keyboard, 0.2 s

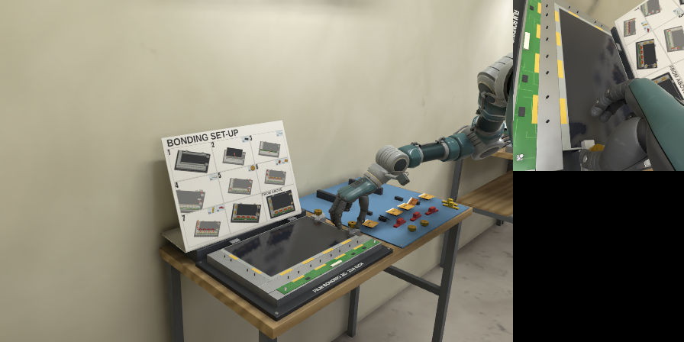R 265 504 1102, -13 99 -3, -97 -13 -21, 44, tips 16 15 125, 24 74 126, 7 74 125, -10 41 66, -21 39 60. Base. Camera 565, 0 30 95, 100 -1 0

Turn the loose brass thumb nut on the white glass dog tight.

> a10 w1 x16 thumb 0 2 -1
